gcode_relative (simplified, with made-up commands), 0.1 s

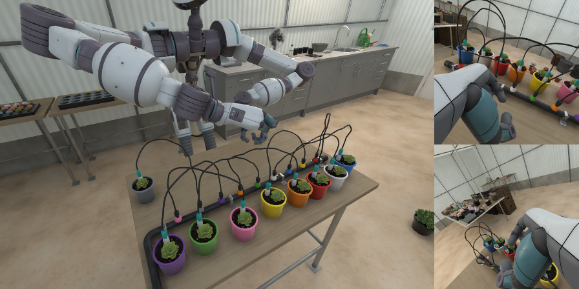R 683 -36 338, -35 73 -58, 90 44 0, 19, tips 24 31 133, 25 86 135, 9 54 92. L 507 74 122, 41 -58 -71, -81 -58 0, 12, tips 24 -36 133, 26 -81 135, 8 -54 92. Base. Camera 1145 -427 637, -75 37 -54, 46 89 -3

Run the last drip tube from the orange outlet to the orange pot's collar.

T1 G91 G1 X-18.9 Y-11.5 Z-3.0 A-0.1 B0.2 C-3.7 S19.2
T2 G91 G1 X0.0 Y0.0 Z0.0 A0.0 B0.0 C0.0 S12.4
